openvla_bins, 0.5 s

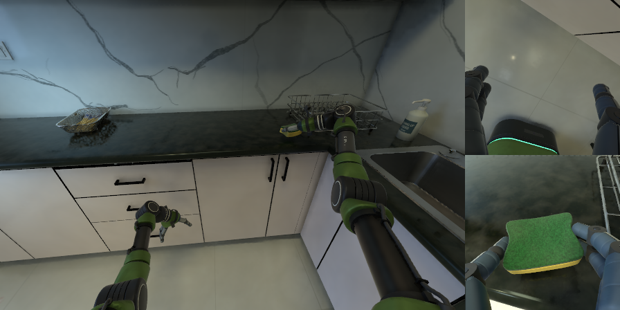R 292 -128 877, -30 1 95, 94 -19 29, 75, tips 0 -47 146, 12 45 146, -12 47 147. L -292 394 931, 2 78 63, 87 -33 37, 126, tips 0 75 145, 12 -74 147, -12 -74 147. Camera 1296, 0 -83 -55

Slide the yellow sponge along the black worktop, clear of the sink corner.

58 115 123 130 134 134 123 128 128 128 128 128 128 128 128 128 128 128 128 128 128 128 255 128 128 128 128 128 128 128 128 128
